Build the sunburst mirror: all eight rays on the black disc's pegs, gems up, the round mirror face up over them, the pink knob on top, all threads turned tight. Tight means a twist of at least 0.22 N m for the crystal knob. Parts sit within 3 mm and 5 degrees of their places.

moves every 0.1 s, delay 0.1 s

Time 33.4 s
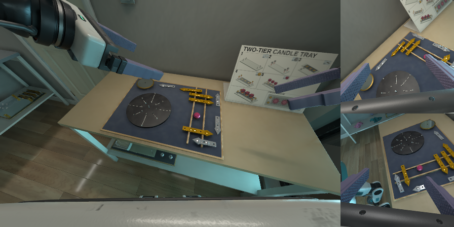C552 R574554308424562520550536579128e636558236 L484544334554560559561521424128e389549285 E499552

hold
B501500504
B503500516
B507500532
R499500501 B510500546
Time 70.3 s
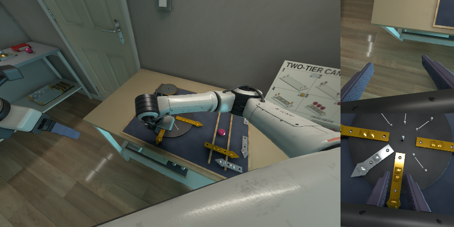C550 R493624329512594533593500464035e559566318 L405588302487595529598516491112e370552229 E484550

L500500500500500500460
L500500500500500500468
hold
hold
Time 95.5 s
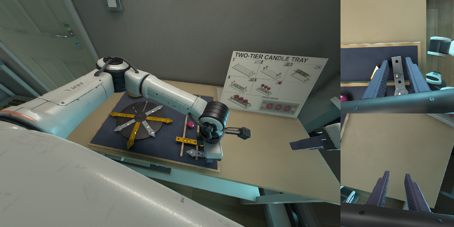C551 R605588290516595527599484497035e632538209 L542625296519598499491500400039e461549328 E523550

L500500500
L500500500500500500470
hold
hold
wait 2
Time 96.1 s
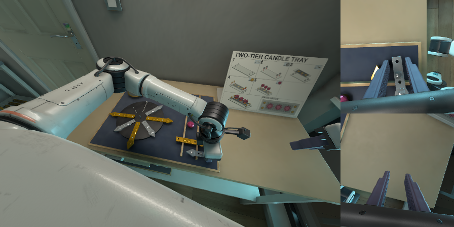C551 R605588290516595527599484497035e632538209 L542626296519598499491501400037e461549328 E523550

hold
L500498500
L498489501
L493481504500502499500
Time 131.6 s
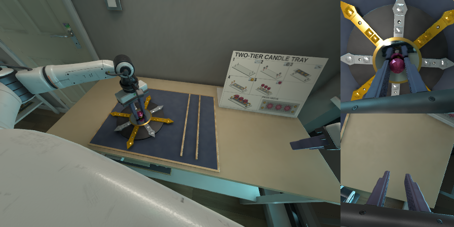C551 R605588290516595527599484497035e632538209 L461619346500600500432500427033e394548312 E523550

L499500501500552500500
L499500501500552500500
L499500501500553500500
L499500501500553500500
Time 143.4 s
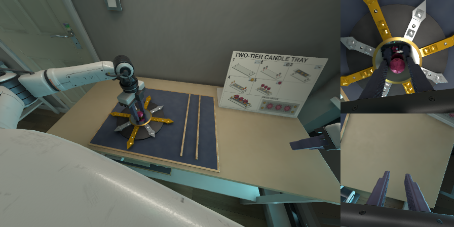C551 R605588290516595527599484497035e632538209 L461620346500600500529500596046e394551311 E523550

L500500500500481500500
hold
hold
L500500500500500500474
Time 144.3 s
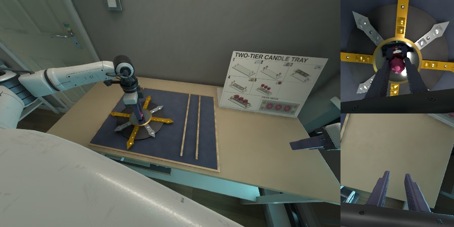C551 R605588290516595527599484497035e632538209 L461620346500600500492500600033e394551311 E523550

L500500500500512500500
L500500500500534500500
L500500500500548500500
L500500500500552500500
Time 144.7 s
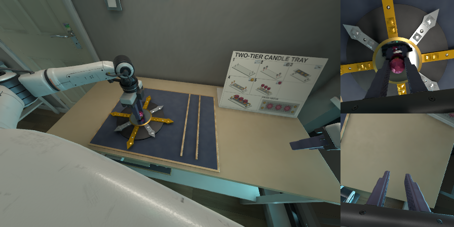C551 R605588290516595527599484497035e632538209 L461620346500600500526500597033e394551311 E523550

L500500500500552500500
L500500500500552500500
L500500499500553500500
L500500499500553500500e500495501
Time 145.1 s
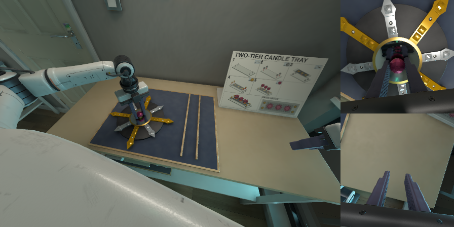C551 R605588290516595527599484497035e632538209 L461620346500600500587500549033e395551311 E523550

L500500499500553500500
L500500499500552500500
L500500499500552500500
L499500499500553500500
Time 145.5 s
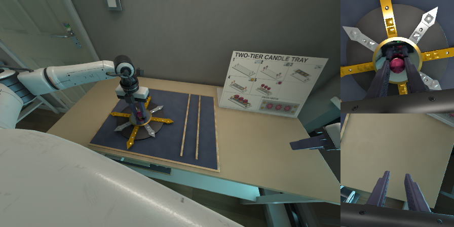C551 R605588290516595527599484497035e632538209 L461620346500600500598500481033e395549312 E523550

L499500499500553500500
L499500499500553500500
L499500499500553500500
L499500500500552500500
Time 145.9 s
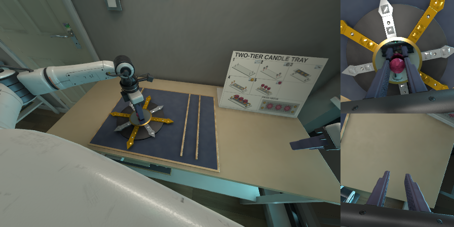C551 R605588290516595527599484497035e632538209 L461620346500600500544500410033e395549312 E523550

L499500500500552500500e499496500
L499500500500553500500
L499500500500553500500
L499500500500552500500
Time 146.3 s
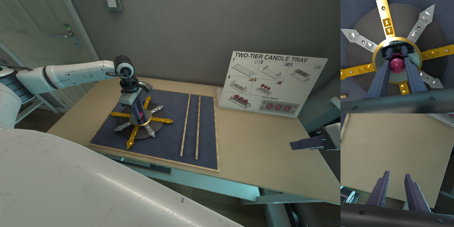C551 R605588290516595527599484497035e632538209 L461620346500600500466500406033e394548312 E523550

L499500500500552500500
L499500500500552500500
L499500501500553500500
L499500501500553500500e500495501
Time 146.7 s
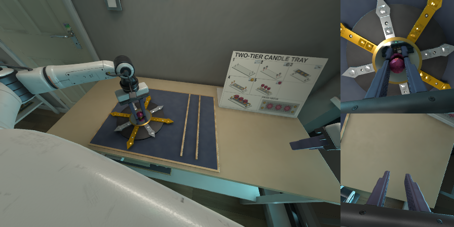C551 R605588290516595527599484497035e632538209 L461620346500600500409500459033e394548312 E523550

L499500501501552500500
L500500501500552500500
L500500501500553500500
L500500501500553500500
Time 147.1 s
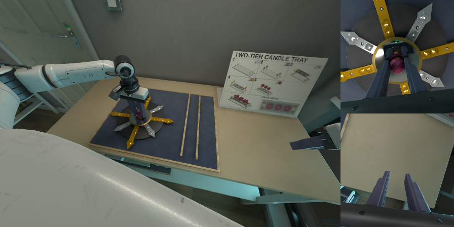C551 R605588290516595527599484497035e632538209 L461620346500600500407500538033e395547312 E523550

L500500501500540500500
L500500500500519500500
hold
hold
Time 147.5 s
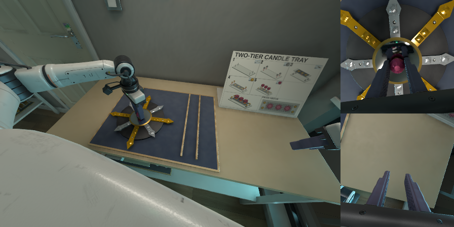C551 R605588290516595527599484497035e632538209 L461620346500600500435500576033e395547312 E523550

L500500500500500499513
hold
L500500500500500500500
hold
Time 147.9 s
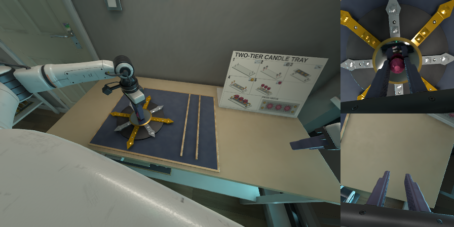C551 R605588290516595527599484497035e632538209 L461620346500600500435500576033e394547312 E523550

hold
hold
L500500500500496500500
L500500500500479500500
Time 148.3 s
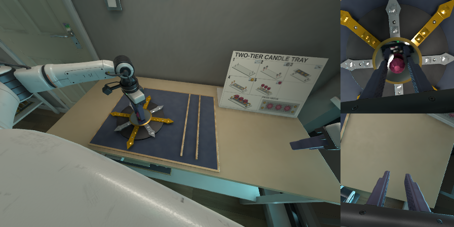C551 R605588290516595527599484497035e632538209 L461620346500600500434500575046e394547312 E523550

L500500500500461500500
L500500500500453500500
L500500500500451500500e501498501
L500500500500451500500
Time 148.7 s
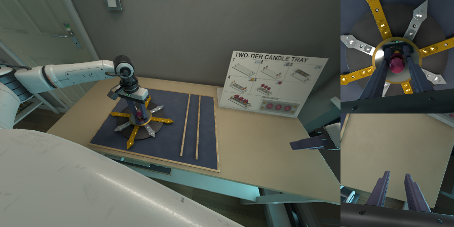C551 R605588290516595527599484497035e632538209 L461620346500600500404500526046e394547312 E523550

L500500500500451500500
L500500500500451500500
L500500500500451500500
L500500500500451499500
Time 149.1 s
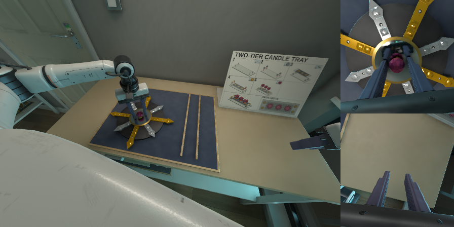C551 R605588290516595527599484497035e632538209 L461620346500600500412500453046e395547312 E523550

L500500500500451499500
L500500500500451500500
L501500500500451500500
L500500500500451500500e500499500
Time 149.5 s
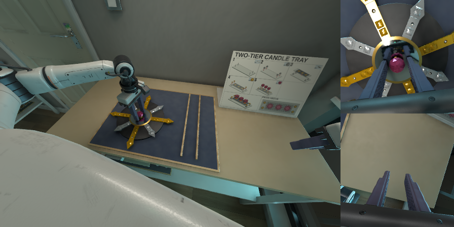C551 R605588290516595527599484497035e632538209 L461620346500600500468500405046e394548312 E523550

L500500500500451500500
L500500500500451500500
L500501500500451500500
L500500500500451500500
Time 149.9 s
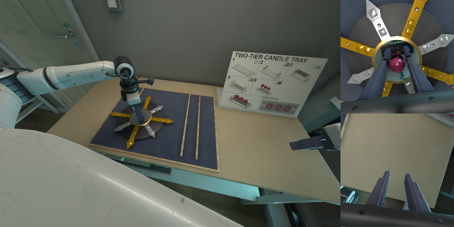C551 R605588290516595527599484497035e632538209 L461620346500600500542500409046e394549312 E523550

L500500500500452500500
L500500500500452500500e499498500
L500500500500454500500
L500500500500472500500
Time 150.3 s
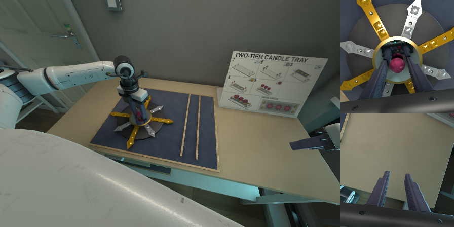C551 R605588290516595527599484497035e632538209 L461620346500600500588500453046e394549312 E523550

L500500500500491500500
hold
L500500500500500500474
hold
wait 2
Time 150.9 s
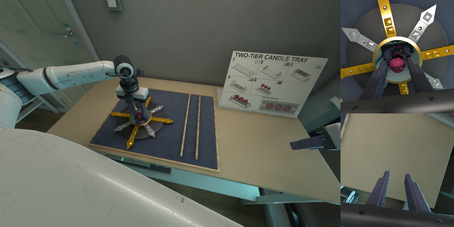C551 R605588290516595527599484497035e632538209 L461620346500600500597500477046e394549312 E523550

hold
hold
L500500500500504500500
L500500500500523500500
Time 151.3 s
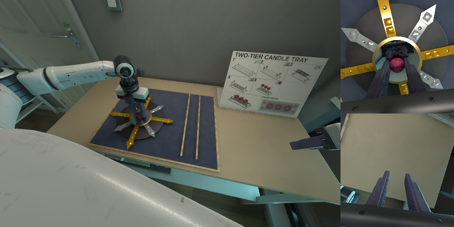C551 R605588290516595527599484497035e632538209 L461620346500600500597500477033e394549312 E523550

L500500500500543500500
L500500500500551500500
L500500500500552500500
L500500500500553500500
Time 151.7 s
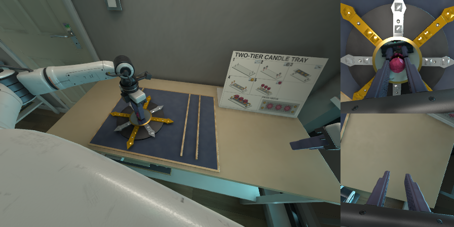C551 R605588290516595527599484497035e632538209 L461620346500600500564500423033e394549312 E523550

L500500500500554500500
L500500500500553500500
L500500500500553500500e500495501
L500500500500553500500
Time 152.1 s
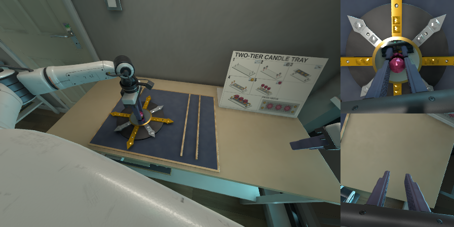C551 R605588290516595527599484497035e632538209 L461620346500600500488500401033e395549312 E523550

L500500500500553500500
L500500500500553500500
L500500500500553500500
L500500500500553500500
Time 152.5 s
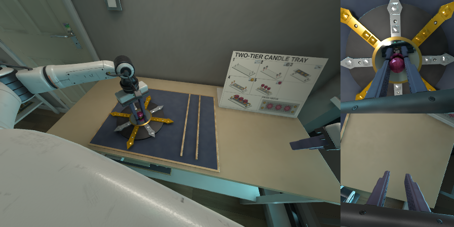C551 R605588290516595527599484497035e632538209 L461620346500600500426500433033e395548312 E523550

L500500500500553500500
L500500500500553500500
L500500500500552500500
L500500500500546500500e499496500
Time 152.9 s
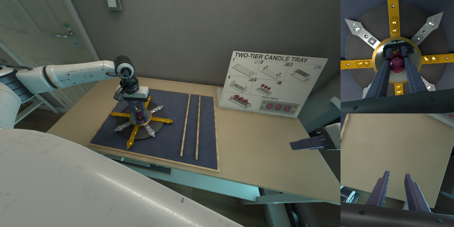C551 R605588290516595527599484497035e632538209 L461620346500600500402500518033e395548312 E523550

L500500500500539500500
L500500500500531500500
L500500500500524500500
L500500500500517500500
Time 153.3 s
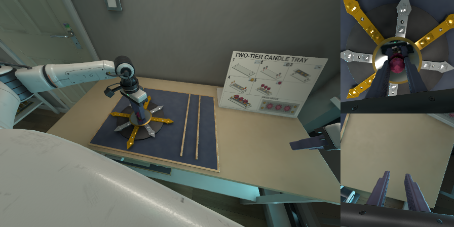C551 R605588290516595527599484497035e632538209 L461620346500600500422500562033e395547312 E523550

L499500500500512500500
L499500500500507500500
hold
hold
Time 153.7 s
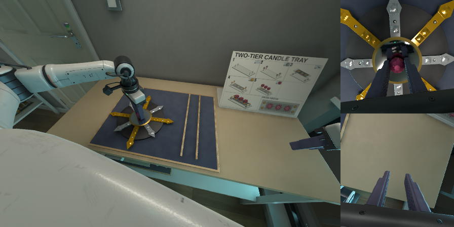C551 R605588290516595527599484497035e632538209 L461620346500600500434500575033e394547312 E523550

L500500500500504500500
L500500500500507500500
L500500500500509500500
L500500500500510500500
